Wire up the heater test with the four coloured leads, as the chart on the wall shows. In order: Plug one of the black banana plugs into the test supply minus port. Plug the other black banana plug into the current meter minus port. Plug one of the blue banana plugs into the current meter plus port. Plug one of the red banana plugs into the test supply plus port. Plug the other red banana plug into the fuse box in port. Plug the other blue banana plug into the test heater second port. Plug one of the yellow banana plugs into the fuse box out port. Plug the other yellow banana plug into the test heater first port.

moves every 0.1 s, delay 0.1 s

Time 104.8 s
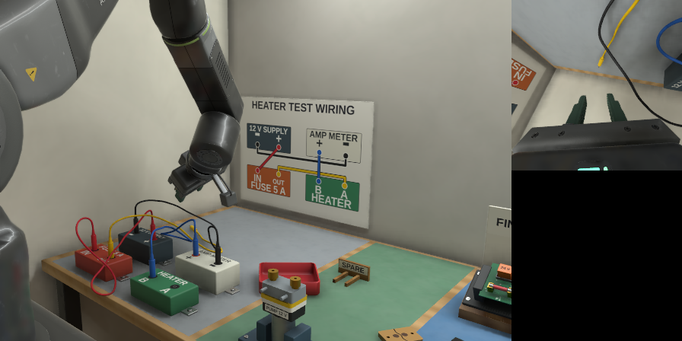C511 R467565503467558575426533442038e472448416

R502515505493510514500
R502515505493510513500
R502516505493509511500
R502515505495507509500
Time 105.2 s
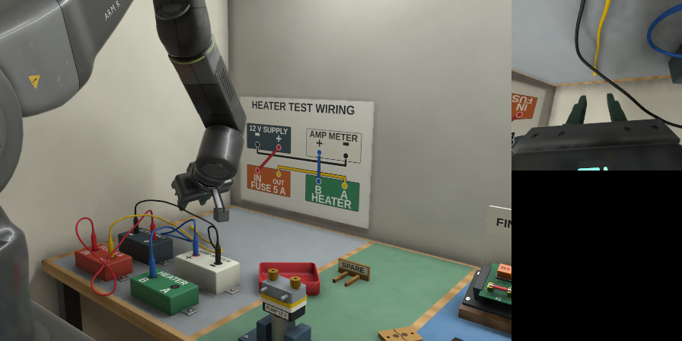C511 R468572506466559573413510452038e473454419

R502509503497504505500
R501502500499502502500
hold
hold
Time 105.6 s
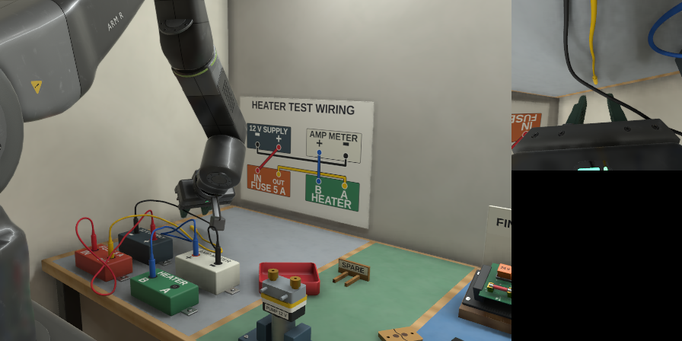C511 R469576508466560572409500458038e473458422

R500507499501499499487
R500515499
R500518499500499500500
R500516499
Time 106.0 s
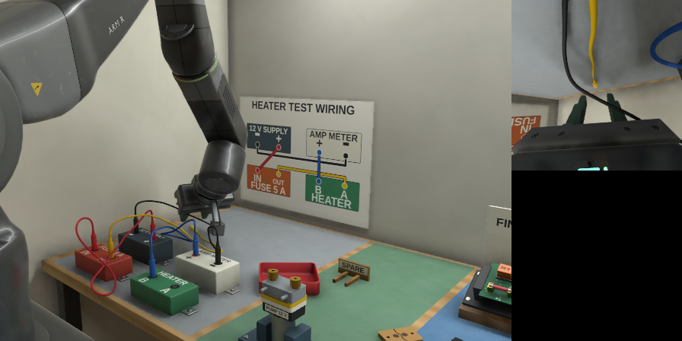C511 R469579507466560572410501457038e474460423

R500512499
R500508499501499500500
R500503499
hold
